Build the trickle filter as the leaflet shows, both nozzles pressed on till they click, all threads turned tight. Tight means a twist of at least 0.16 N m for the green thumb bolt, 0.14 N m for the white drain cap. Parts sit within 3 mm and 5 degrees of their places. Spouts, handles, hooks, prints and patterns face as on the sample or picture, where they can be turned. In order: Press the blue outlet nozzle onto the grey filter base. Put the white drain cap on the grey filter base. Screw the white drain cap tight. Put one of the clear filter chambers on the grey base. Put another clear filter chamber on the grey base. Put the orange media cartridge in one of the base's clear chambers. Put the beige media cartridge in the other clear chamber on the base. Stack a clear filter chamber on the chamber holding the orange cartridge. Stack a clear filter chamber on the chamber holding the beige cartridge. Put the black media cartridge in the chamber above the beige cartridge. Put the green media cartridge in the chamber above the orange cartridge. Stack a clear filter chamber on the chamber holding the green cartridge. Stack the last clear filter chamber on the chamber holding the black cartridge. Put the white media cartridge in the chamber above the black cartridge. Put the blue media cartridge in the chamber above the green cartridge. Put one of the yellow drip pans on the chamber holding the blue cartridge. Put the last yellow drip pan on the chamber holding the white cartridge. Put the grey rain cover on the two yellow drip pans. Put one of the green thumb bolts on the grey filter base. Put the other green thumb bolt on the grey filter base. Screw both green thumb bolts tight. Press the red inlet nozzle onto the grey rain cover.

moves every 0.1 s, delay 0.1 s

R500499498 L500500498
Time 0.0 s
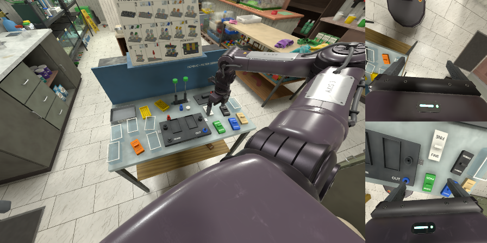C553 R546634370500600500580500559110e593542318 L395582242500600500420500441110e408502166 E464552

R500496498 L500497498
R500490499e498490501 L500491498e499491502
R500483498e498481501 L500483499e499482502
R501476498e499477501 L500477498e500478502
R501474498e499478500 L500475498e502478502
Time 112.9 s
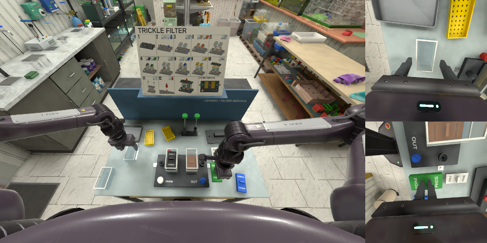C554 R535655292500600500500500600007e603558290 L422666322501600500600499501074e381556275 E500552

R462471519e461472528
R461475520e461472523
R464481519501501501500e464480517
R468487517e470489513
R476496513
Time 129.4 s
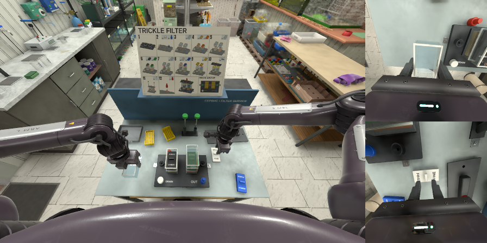C554 R548667321500600500501500600028e601555292 L444651296500600500600500499058e379558271 E500552

L550482509e541476551
L550484510e545474546
L551486510e549478540
L550488509e548486533
L546490508e545486525
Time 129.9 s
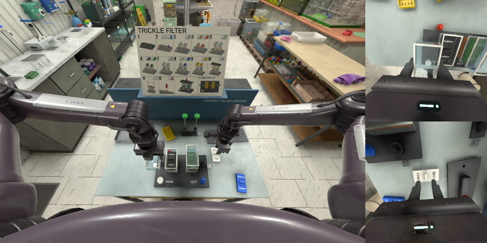C554 R548667321500600500501500600028e601555291 L471643302500600500600500499058e403546295 E500552

L537495506e539487518
L527501505e529495512
L516506503
L506508500
L500506499
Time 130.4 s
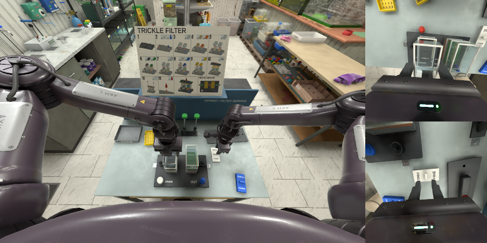C554 R548667321500600500501500600028e601555291 L484644304500600500600500499058e417544301 E500552

L498503499
hold
hold
hold
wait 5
L498499498
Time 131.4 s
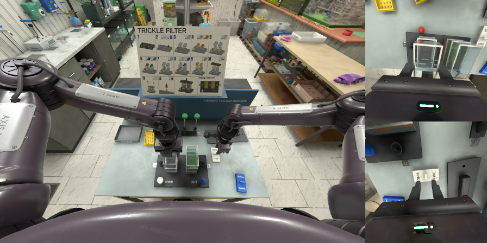C554 R548667321500600500501500600028e601555291 L484645305500600500600500499058e417545302 E500552

hold
hold
hold
R499510499 L499504500
R499520499 L499508501
R500524499e496520502 L499510500
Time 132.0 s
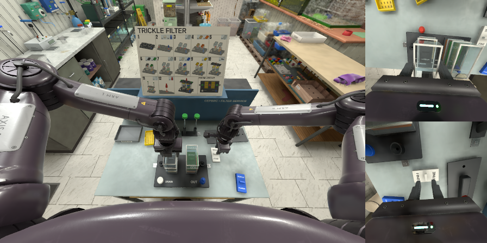C554 R548670321500600500501500600028e600558292 L484646305500600500600500499058e417546302 E500552

R500523499e496522501 L499509500
R500517498 L499507499
R499510499 L499506498500500500500
R499504499 L499504498
R499501499
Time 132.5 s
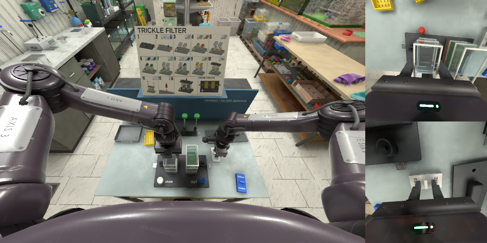C554 R548680321500600500501500600028e599564292 L484650305500600500600500499058e418548302 E500552

hold
hold
L499499499
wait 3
R500499499500499500472 L499500499500500500512
hold
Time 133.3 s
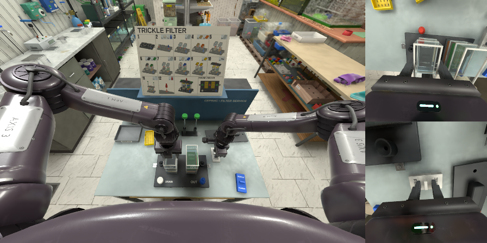C554 R548680321500600500500500600028e599564292 L484650305500600500600500499058e418548302 E500552

hold
hold
hold
hold
L500499499
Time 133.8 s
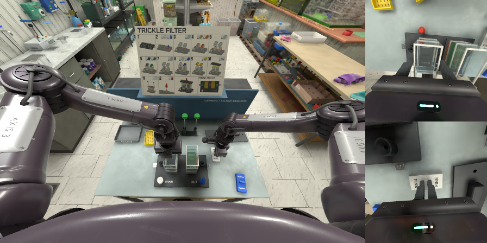C554 R548680321500600500500500600007e599564292 L484650305500600500600500499070e418548302 E500552

hold
R499498498
R499491498 L499491498
R499482499 L499481498
R498471499 L499470499500498500500
R495463497 L498462499501496500504e498468493
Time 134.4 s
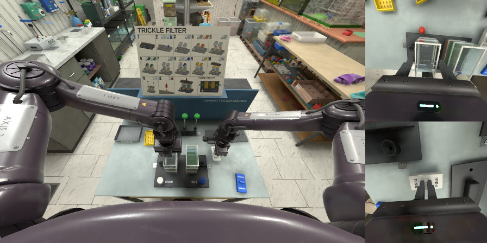C554 R548673321500600500500500600007e601560291 L484643305500600500600500501070e416544301 E500552

R490458496 L492465498501495501500e495467491
R486456495 L484475499501494501500e487480489
R482457495 L473494501501493501500
R477459494 L463512502502493501500
R472462493e487481509 L461524509502492500500
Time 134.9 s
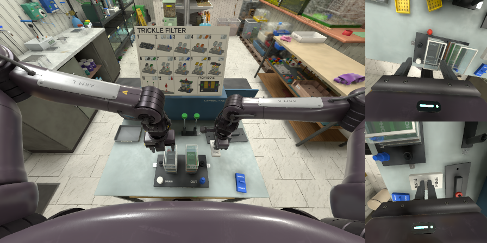C554 R539649319500600500500500600007e601550291 L472635306498600503599501512074e406536295 E500552

R470464492e481474511 L465529518502491500500
R468468491e476473512 L477530528502491501500
R466472490500501500500e470472512 L490528537502492501500
R463477489e466478513 L500525543502493500500
R460482489500500500500e466485513 L504523545502493500500
